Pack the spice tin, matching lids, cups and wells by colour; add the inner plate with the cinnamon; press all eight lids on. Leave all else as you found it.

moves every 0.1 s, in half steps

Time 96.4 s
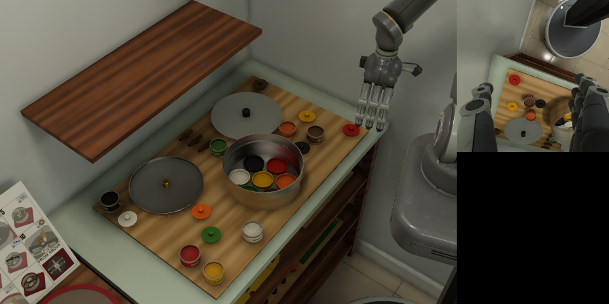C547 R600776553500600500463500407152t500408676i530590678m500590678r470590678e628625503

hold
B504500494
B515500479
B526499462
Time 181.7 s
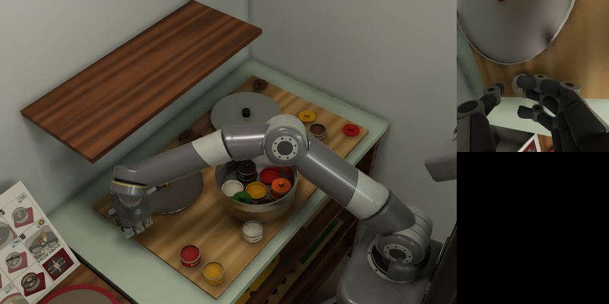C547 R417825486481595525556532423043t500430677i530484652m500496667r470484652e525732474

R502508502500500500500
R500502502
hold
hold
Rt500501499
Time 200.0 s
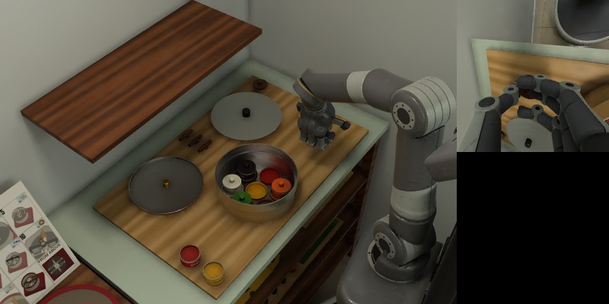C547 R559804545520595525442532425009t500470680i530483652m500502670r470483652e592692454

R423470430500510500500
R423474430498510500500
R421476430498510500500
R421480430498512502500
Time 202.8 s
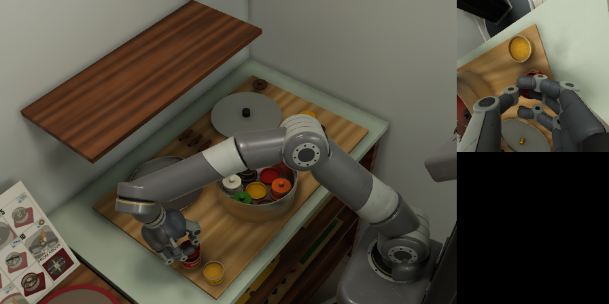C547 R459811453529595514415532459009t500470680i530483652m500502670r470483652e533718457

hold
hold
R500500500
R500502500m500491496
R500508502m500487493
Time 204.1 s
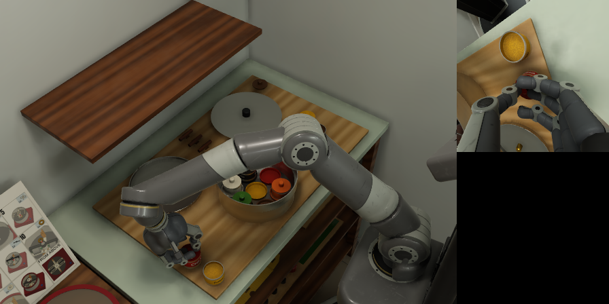C547 R458817454526596513414529459009t500467680i530483652m500499668r470483652e532719459

R498550500495498509500m500489495
R500552500m500488494
Rm500488493
Rm500488492
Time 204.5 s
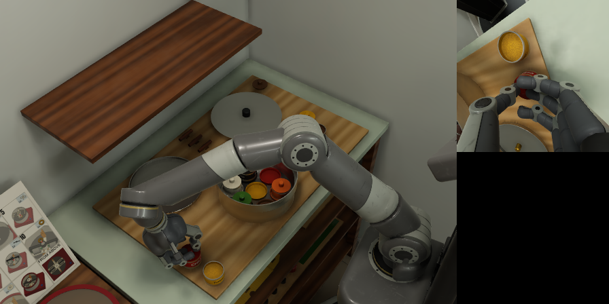C547 R458817454526596514414529459009t500464679i530483652m500496668r470483652e531719458

hold
R504546503
R504536503495500505500
R506520503495500503500
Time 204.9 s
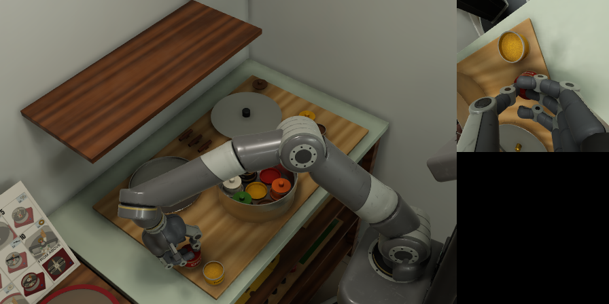C547 R458817454528595514414531459009t500464679i530483652m500496668r470483652e531720458

R505502505498500502500m500500499
R509484505500500502500m500498498
R512464514500502502500m500495496
R520446527498508502500m500488493
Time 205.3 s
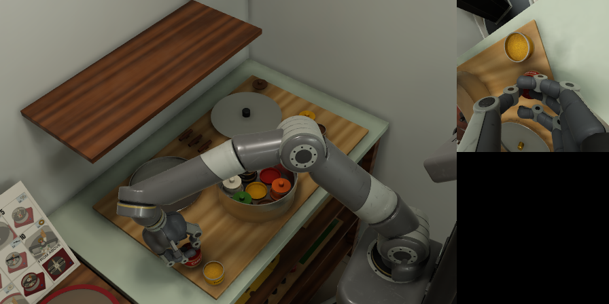C547 R459813455529595514415533459009t500470680i530483652m500503670r470483652e533718458

R536440548498514502500
R549440566500518502500
R556440573500522500500
R556444573500522500500
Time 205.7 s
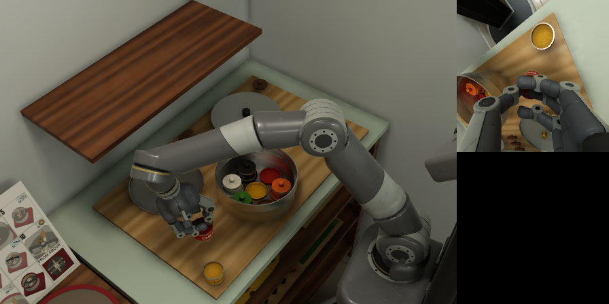C547 R470800468530595510409531471009t500470680i530483652m500503670r470483652e545709461

R558448577500522500500
R561454580500522498500
R561464582500522498500
R563476584500522498500
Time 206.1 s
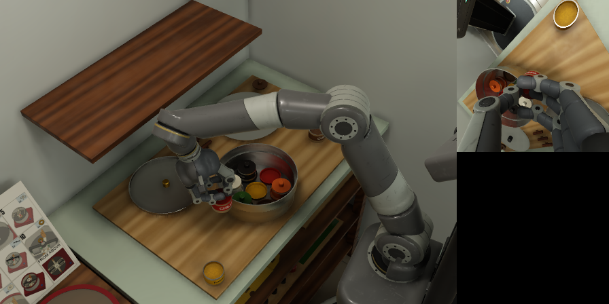C547 R483790486530595504406531487009t500470680i530483652m500503670r470483652e557703464

R565486584500522498500
R566494586500522498500
R566498588500522498500
R568500587500520500500
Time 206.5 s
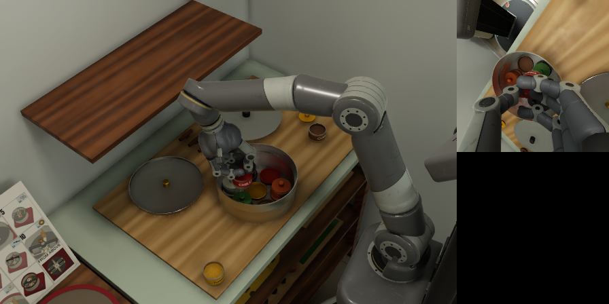C547 R498788505531595499405531503009t500470680i530483652m500503670r470483652e564700467

R566500586500520500500
R566502586500522498500
R559506579500520498500e516502529
R553506568500516500500
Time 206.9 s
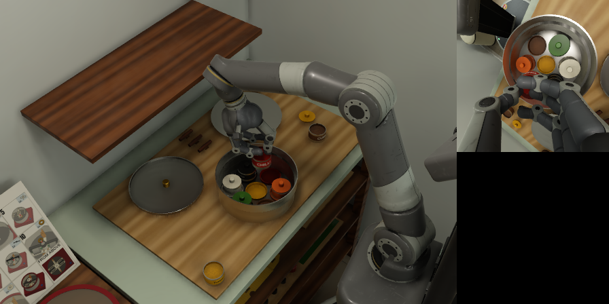C547 R512789523531595493407531518009t500470680i530483652m500503670r470483652e569700472

R538508546502510500500
R517510523502506498500
R505508507
R502504502500500500500
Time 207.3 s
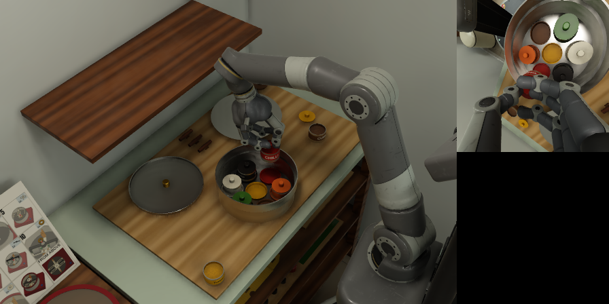C547 R517791530531595492408532524009t500470680i530483652m500503670r470483652e570700474

R500502500
hold
hold
hold
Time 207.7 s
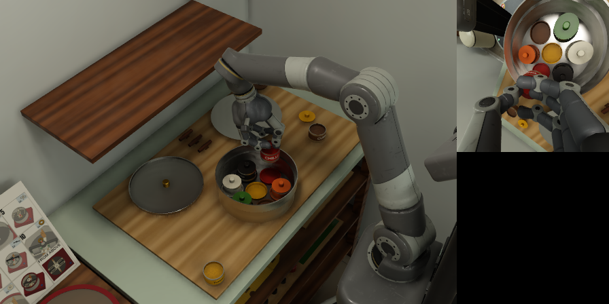C547 R517791530530595492408531523009t500470680i530483652m500503670r470483652e570700474

R502512500
R502528502
R500548502
R500562500
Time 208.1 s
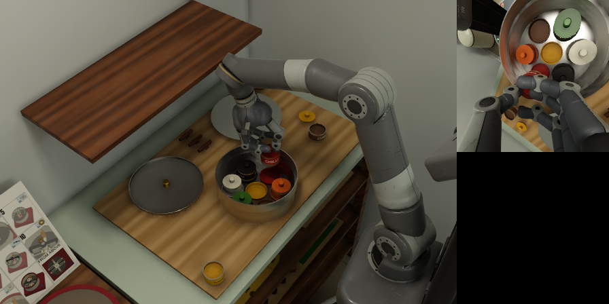C547 R517797531530595492408531523009t500470680i530483652m500503670r470483652e569701476

R500568500
R500564500
R500550500
R500536500
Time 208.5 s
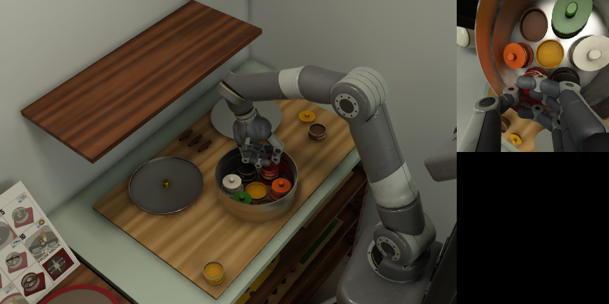C547 R517810530531595492408532523009t500470680i530483652m500503670r470483652e565704479

R500526500
R500520500
R500510500m500489495r500501500
Rm500488495
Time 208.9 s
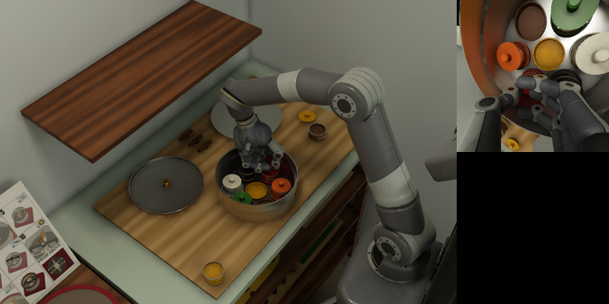C547 R517815530530595492408531523009t500470680i530483652m500502669r470483651e565704480

R500502500r500502500
hold
Rt500490499m500488495r500502501
Rt500481499m500487494
Rt500481498m500487493r500501502
Rt500481497m500488492r500500502
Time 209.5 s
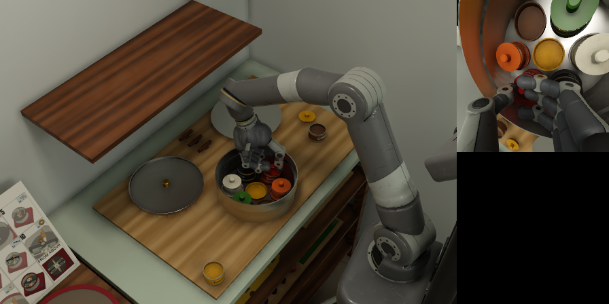C547 R517816530530595492408531523014t500456679i530483652m500492665r470485652e565704480

Rt500480497m500494495
Rt500491499m500501500r500498500
Rt500498500m500511506r500497498
Rt500504501m500515509r500497497
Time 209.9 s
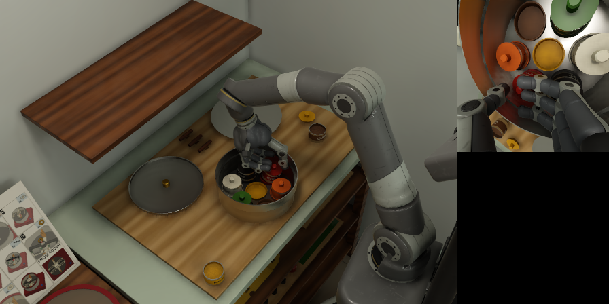C547 R517816530530595492408531523024t500441677i530483652m500488662r470484653e565704480

Rm500515509r500498496
Rm500514508r500499496
Rm500508504r500501498
Rm500499500r500504501
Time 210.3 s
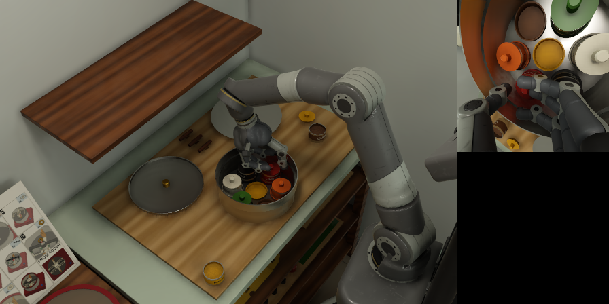C547 R518815530530595492408531523035t500445678i530483652m500503671r470482648e565704480

Rm500492496r500506504
R498500500m500488493r500507507
R498490502m500488492r500505506
R495474503m500488492r500501504
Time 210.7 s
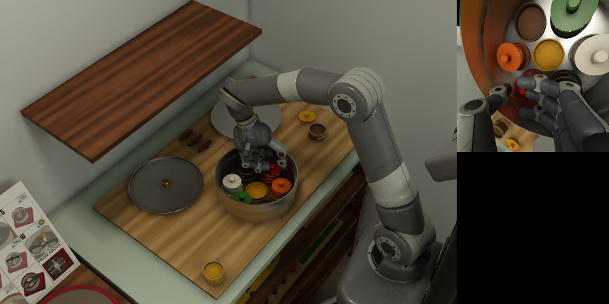C547 R517815530530595492408531523025t500445678i530483652m500494666r470488654e565704480

R497456506m500493495r500497501
R507446509m500501501r500493497
R528446530500502498500t500503499m500507505r500495496
R549456554t500505499r500498497
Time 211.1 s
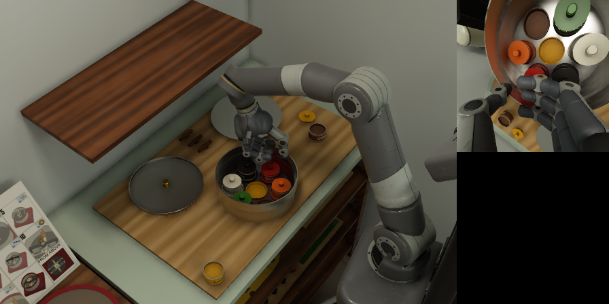C547 R520804534531595493408531524022t500446678i530483652m500490663r470483653e568702478

R563478570500504500500t500506498m500506503
R568502577t500505499m500503502
R565522580500502500500t500504499r500501500
R565534582500504498500
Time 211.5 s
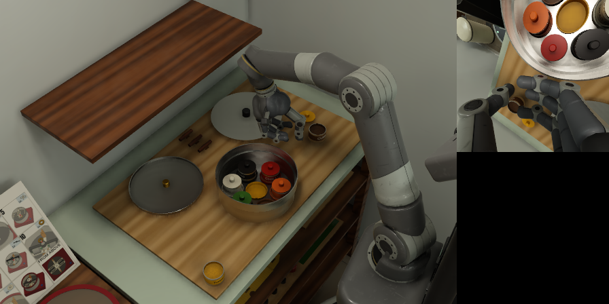C547 R534803550530595492409531526021t500451677i530483652m500496667r470483652e571704483

R561540580
R559540581500502500500
R552538586500504500500
R545536591502504500500
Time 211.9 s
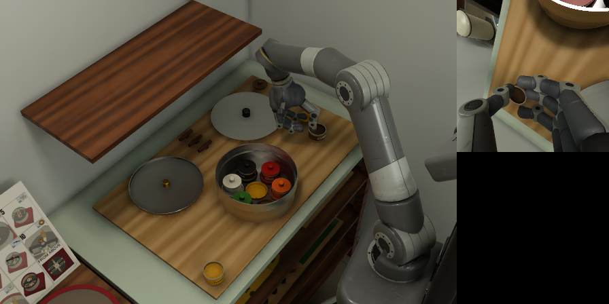C547 R547812569530595490410532528020t500452676i530483652m500496667r470484652e570711496

R530530597502504500500
R518524600502504500500
R504522598502504500500
R496522586
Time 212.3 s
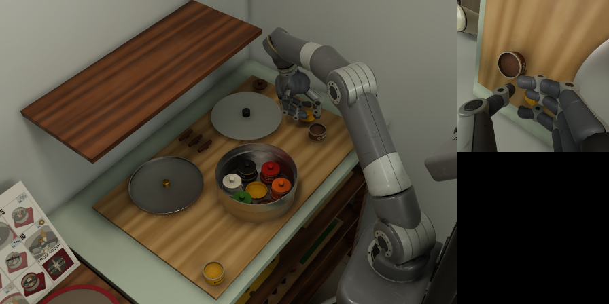C547 R551818591530595489411532531020t500452676i530483652m500496667r470484652e568725511

R494526558502502500500
R496528528
R497524508
R498520502
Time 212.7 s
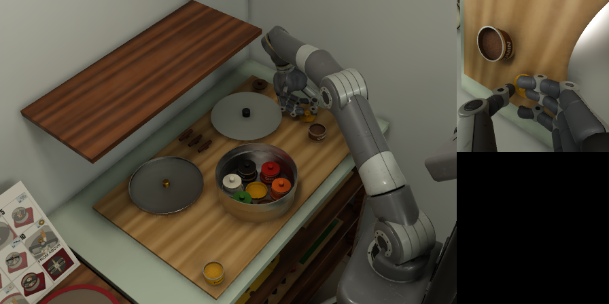C547 R551824599530595489411532532020t500452676i530483652m500496667r470484652e566734518

R498512500
R498506500
hold
R500500498
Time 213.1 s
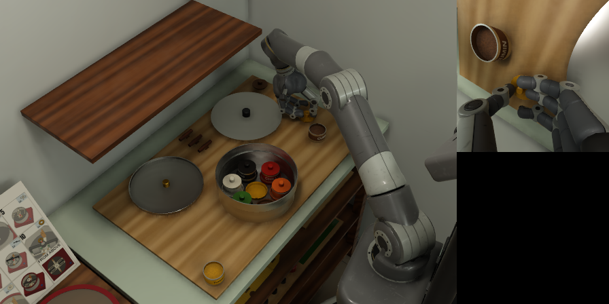C547 R550826599530595489411532532020t500452676i530483652m500496667r470484652e566735518

hold
hold
R500500500t500513500
Rt500513502
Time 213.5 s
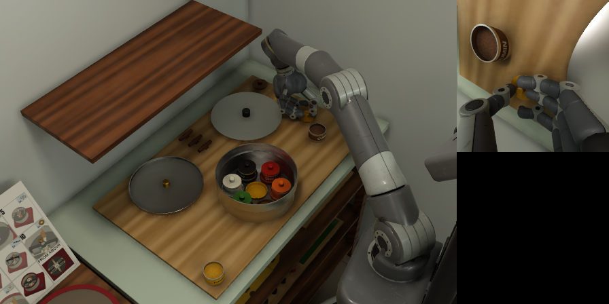C547 R551826599530595489411532532016t500457677i530483652m500496667r470484652e566734518

Rt500513502
Rt500513502
Rt500513501m500499499
Rt500515500
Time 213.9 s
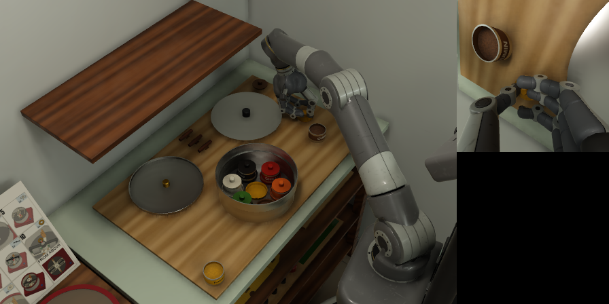C547 R551825599530595489411532533010t500465680i530483652m500499669r470484652e566734518

Rt500516499m500495497
Rm500492495
Rm500489493
hold
